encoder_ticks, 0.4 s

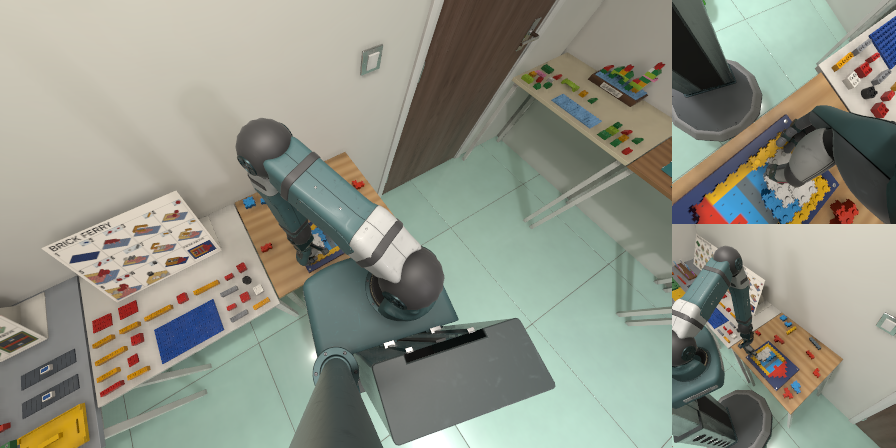R joints -37 64 123 -6 -78, 305 147 71, 24 -56 -80, -35 71 -61, 30, tips 15 25 124, 21 69 125, 4 69 125. Torso joints 825. Base. Camera -2 157 994, 40 -11 -91, -27 -96 0
1628,2779,3452,1976,1158,30,15,25,124,21,69,125,4,69,125,825,0,0,2048

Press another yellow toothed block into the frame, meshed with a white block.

1682,2784,3544,1728,1616,29,14,24,124,21,69,125,4,69,125,825,0,0,2048
